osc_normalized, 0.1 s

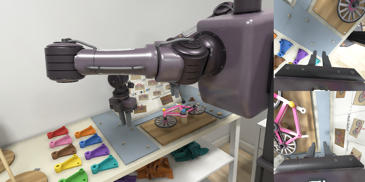R 514 -104 900, -1 0 -100, 100 -5 -1, 26. L 390 281 930, 0 0 -100, -89 -45 0, 19. Base. Camera -305 587 1376, 81 -44 -37, -52 -84 -13

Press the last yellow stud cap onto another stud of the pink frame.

[0.039, -0.084, -0.090, 0.000, 0.000, 0.000, 0.52, 0.000, 0.000, 0.000, 0.000, 0.000, 0.000, 0.66, 0.000, 0.000, 0.000]
